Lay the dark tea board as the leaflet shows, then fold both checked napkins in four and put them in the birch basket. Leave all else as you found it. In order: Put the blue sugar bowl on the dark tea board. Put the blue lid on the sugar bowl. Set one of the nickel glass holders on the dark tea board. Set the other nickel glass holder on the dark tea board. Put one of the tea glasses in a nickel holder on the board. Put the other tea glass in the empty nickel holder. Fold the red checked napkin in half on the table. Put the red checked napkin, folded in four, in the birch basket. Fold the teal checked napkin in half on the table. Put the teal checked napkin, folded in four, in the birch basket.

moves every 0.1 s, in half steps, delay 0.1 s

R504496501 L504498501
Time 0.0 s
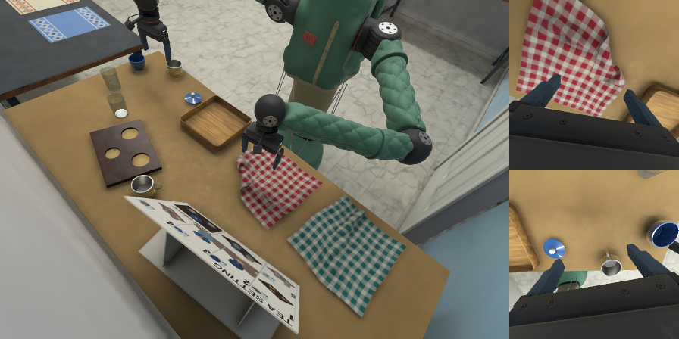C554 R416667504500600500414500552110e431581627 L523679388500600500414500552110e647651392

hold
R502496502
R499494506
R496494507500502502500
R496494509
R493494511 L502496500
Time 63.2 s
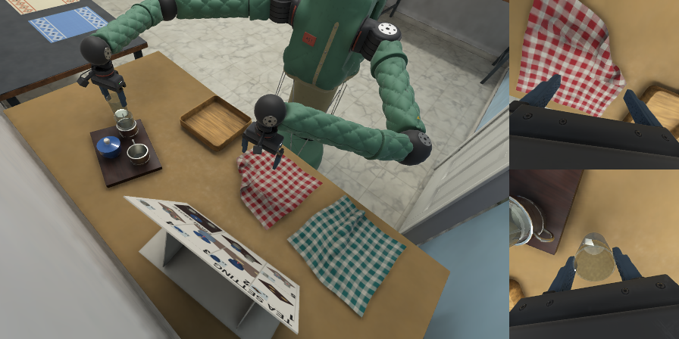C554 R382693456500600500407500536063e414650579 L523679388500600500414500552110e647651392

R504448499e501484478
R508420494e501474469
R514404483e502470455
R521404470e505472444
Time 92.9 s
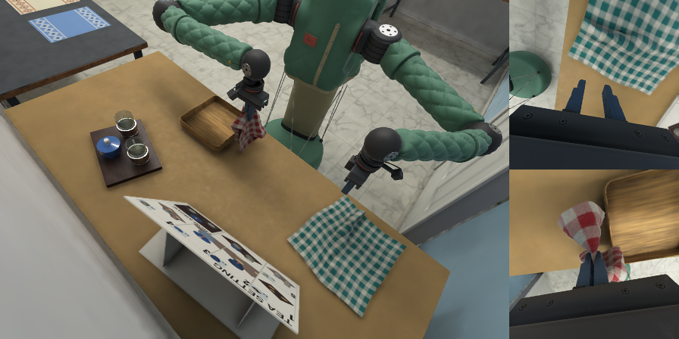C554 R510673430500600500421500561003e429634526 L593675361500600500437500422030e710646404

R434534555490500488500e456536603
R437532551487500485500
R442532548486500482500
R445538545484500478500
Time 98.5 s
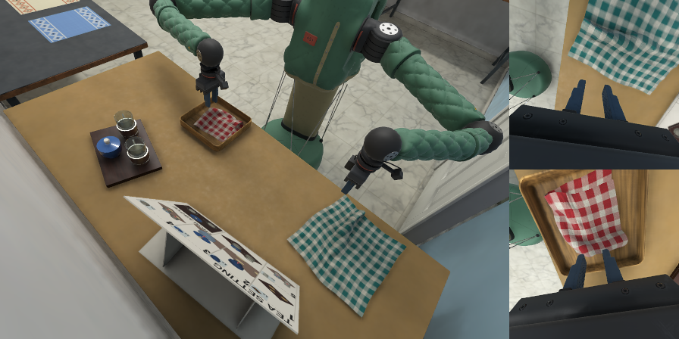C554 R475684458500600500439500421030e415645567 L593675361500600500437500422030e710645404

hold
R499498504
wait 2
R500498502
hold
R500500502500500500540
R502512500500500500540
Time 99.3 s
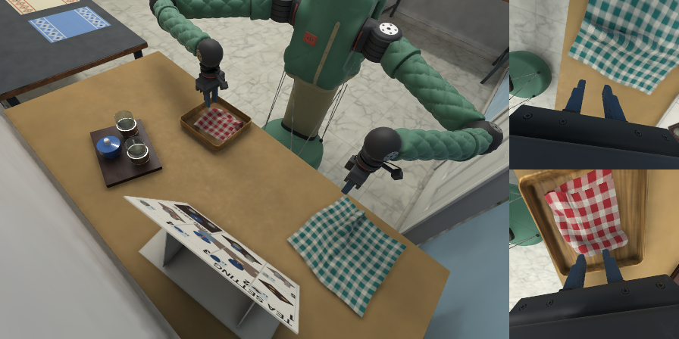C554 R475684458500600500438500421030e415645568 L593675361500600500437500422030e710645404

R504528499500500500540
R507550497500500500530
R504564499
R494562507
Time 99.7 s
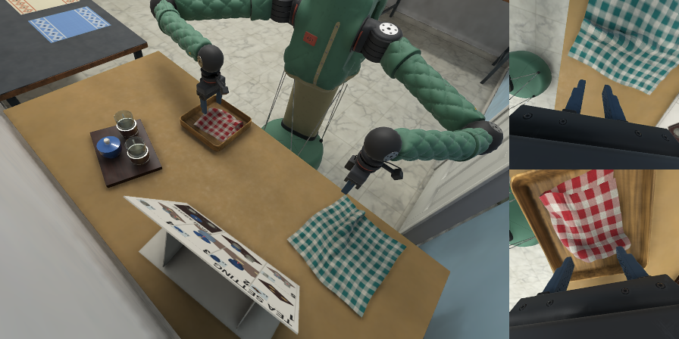C554 R476691457500600500438500421074e415648567 L593675361500600500437500422030e710645404

R484552515e501522515
R482542518e497514522
R484534517e498512518
R487526511
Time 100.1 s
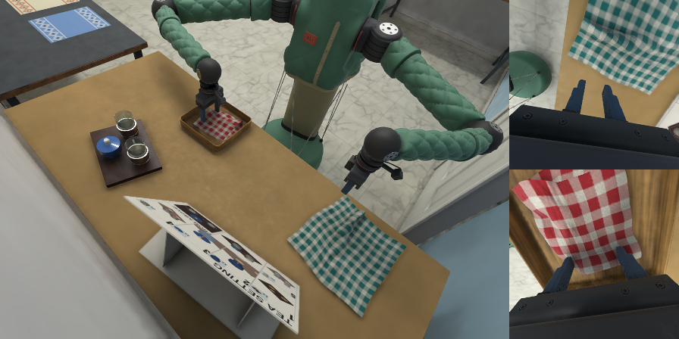C554 R474703459500600500438500421074e415652571 L593675361500600500437500422030e710645404

R492516508
R497508505
hold
R500502502500500500500
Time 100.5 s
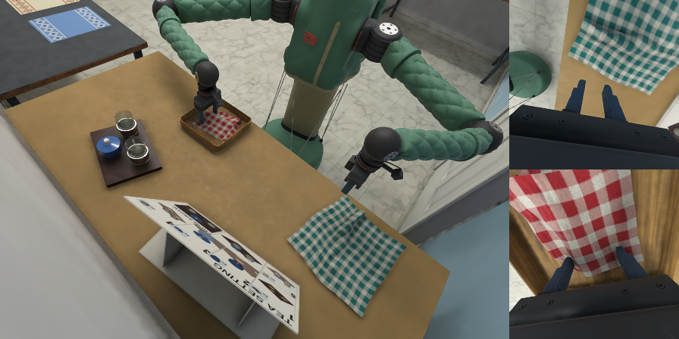C554 R472707460500600500439500421074e415654573 L594675361500600500437500422030e710645404

hold
R499500504 L498496500500502500526
R499486504 L494496490500504500500
R500466500 L486496478500506500500
R508436494500504500500 L477496456500510500500
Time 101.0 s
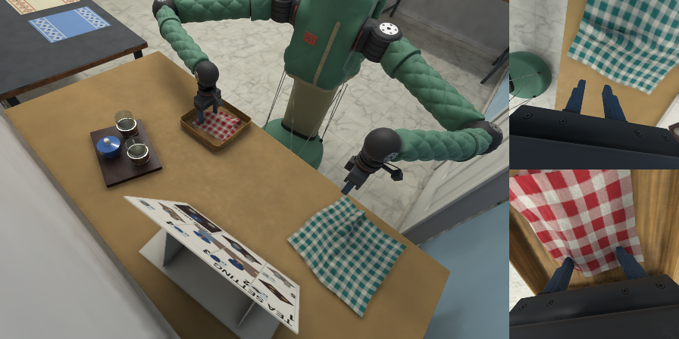C554 R472707461500600500439500421074e415653574 L593675360500600500436500423036e709645404

R518420482500508500500 L467496437500516500500
R536432457500510500500 L461498426498520500500
R556452433500510500500e519488396 L459498419498522500500
R567468421500510500500e526492385 L457498417500520500500
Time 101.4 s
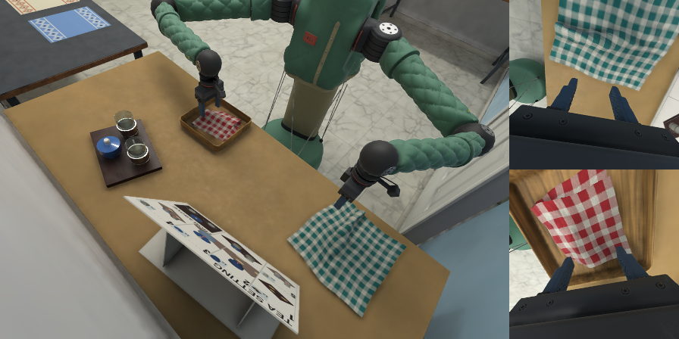C554 R476693456500600500435500424074e415649566 L586675347500600500428500431056e699645399

R570474417500508500500e533496382 L457496417500520500500
R567478419500508500500e539498384 L460494421498520500500
R569480419498508500500e541500390 L462494430496520501500
R569482419498508500500 L473494449498514502500
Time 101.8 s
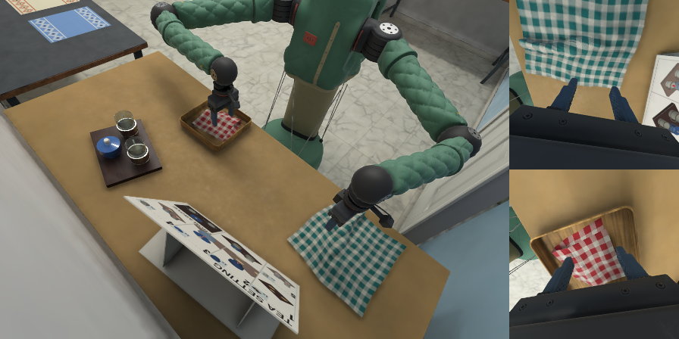C554 R490687437500600501430501429074e422647542 L577675329500600501418501442056e683644395

R570480417498510500500 L483492467498510500500
R567480421500510500500 L493494486
R567480421500510500500
R567482419498510502500e562494405
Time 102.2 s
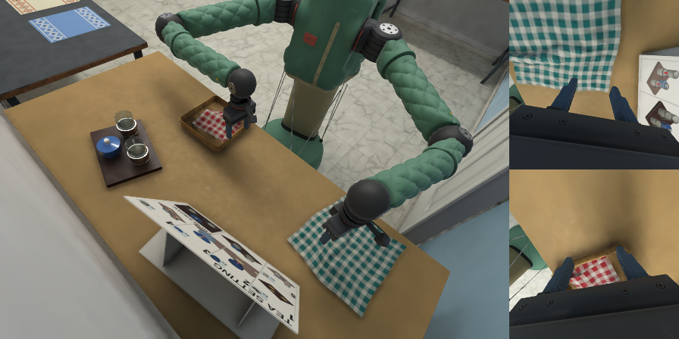C554 R505684419500600501425501434074e432646521 L573675320500600500414500449056e675642393

R568482417498510502500e569490405
R567482419498510500500e572492410
R567482419498510500500e575496414
R568480417498510500500e581490414
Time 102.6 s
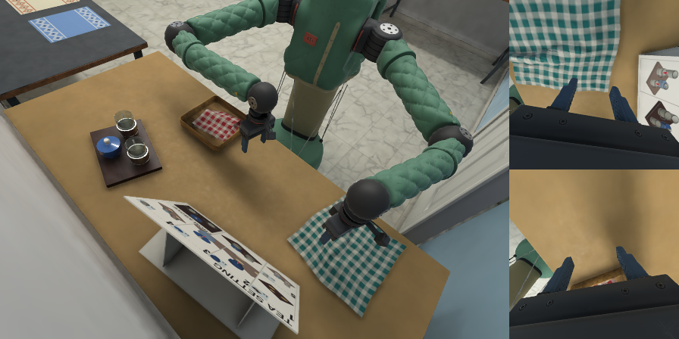C554 R520681401500600501420500440074e445643501 L573675320500600500414500449056e675642393

R567482421498508500500
R565482422498508500500
R562480426498510500500
R547486447
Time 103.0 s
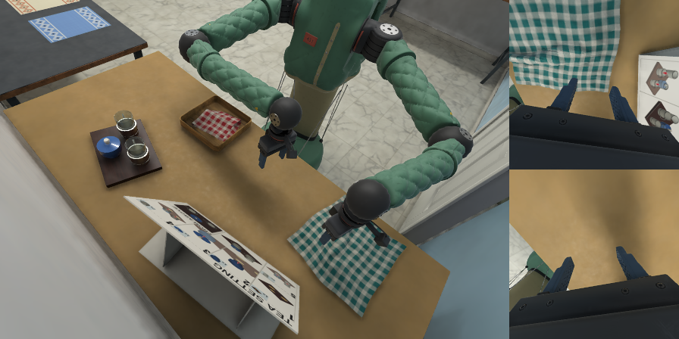C554 R535677382500600500416500445074e462640485 L573675320500600500414500449056e675642393

R530490466498504500500
R511494486
R502496498
hold
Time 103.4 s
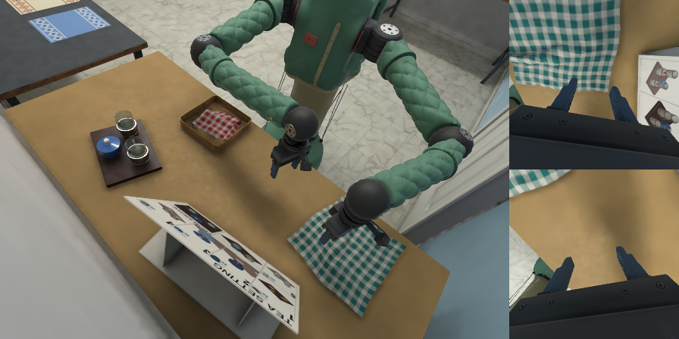C554 R542675374500600500414500449074e471638478 L573675320500600500414500449056e675642393

hold
hold
B503501506
B508502515
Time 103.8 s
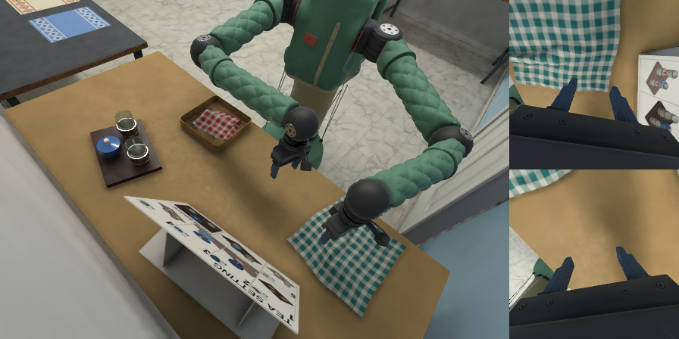C554 R542676374500600500414500449074e471639478 L573675320500600500414500449056e675642393

B513504524
B517505531
B520506537
B521507540
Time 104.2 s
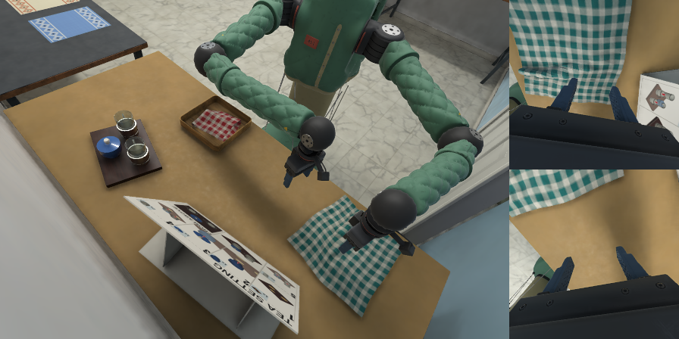C554 R554676364500600500418500443074e477639463 L589675313500600500418500443056e685643393

B520507538
B518506535
B514504527
B509503517
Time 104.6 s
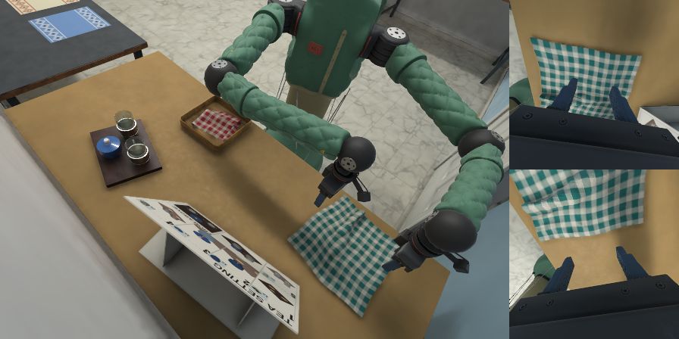C554 R579676349500600500425500433074e490638437 L619675303500600500425500434056e706642394

B504502508
hold
hold
hold
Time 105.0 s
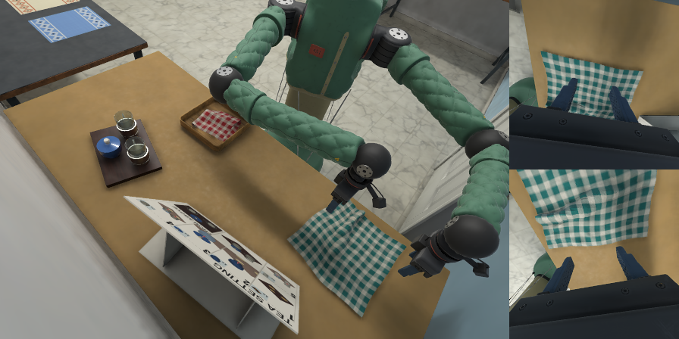C554 R583675347500600500427500432074e491638434 L624675302500600500427500432056e709642394

hold
hold
hold
hold
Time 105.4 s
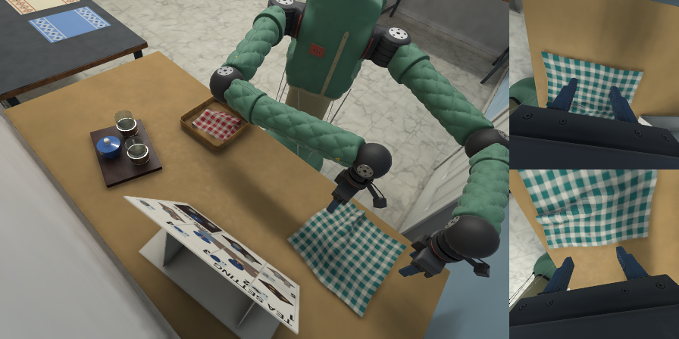C554 R583676347500600500427500432074e492639434 L624675301500600500427500432056e708642394

hold
hold
R497514503500502500482 L499514504
R495536505500504500500 L499536504500498500500
